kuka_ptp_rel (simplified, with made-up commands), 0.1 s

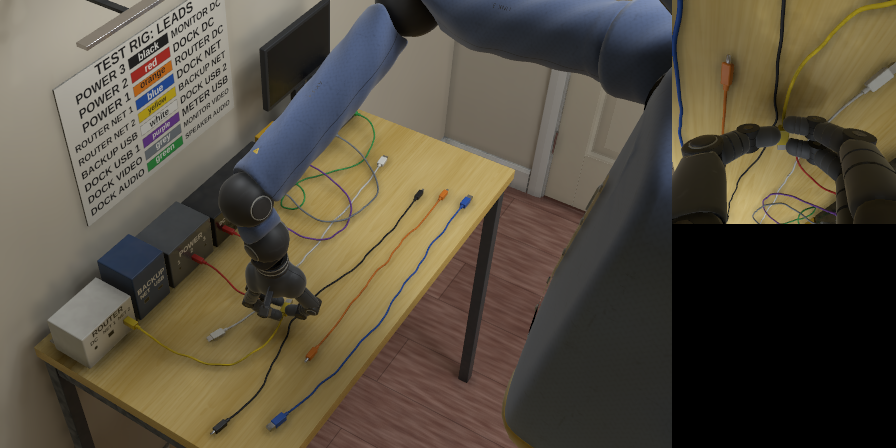R joints 79 18 -117 93 -72 -20 151, 691 -97 39, 8 -23 -97, 96 30 0, 4, tips 0 -15 159, 15 8 161, -15 13 161. Torso joints 922. Base. Camera -13 810 1370, 39 -61 -69, -84 -55 0

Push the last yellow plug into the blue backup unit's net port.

GRIP(0.0)
SET_index({index_x 0.0, index_y -1.0, index_z 0.0})
